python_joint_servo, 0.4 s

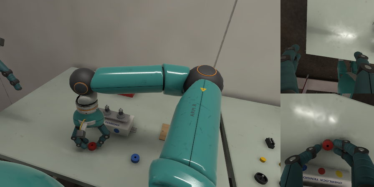R joints 126 48 -79 121 100 -84 0, 379 -16 28, 0 1 -100, -17 99 1, 29, tips 0 -23 145, 12 22 146, -12 23 146. L joints 151 98 -95 113 -64 101 -44, 430 318 180, 0 0 -100, 0 -100 0, 126, tips 0 75 145, 12 -74 147, -12 -74 147. Torso joints 339. Base. Camera 27 -204 482, 83 9 -55, 15 -99 6
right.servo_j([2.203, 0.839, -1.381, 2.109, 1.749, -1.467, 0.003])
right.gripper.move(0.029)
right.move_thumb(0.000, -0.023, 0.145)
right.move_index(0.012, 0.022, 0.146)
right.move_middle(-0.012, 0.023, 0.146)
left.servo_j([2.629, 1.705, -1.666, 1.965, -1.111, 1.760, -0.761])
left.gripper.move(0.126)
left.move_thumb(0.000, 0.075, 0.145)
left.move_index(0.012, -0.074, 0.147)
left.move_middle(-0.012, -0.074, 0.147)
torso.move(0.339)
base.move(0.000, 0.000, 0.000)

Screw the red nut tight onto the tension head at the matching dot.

right.servo_j([2.186, 0.833, -1.392, 2.112, 1.726, -1.458, 0.008])
right.gripper.move(0.030)
right.move_thumb(0.000, -0.024, 0.145)
right.move_index(0.012, 0.023, 0.147)
right.move_middle(-0.012, 0.023, 0.147)
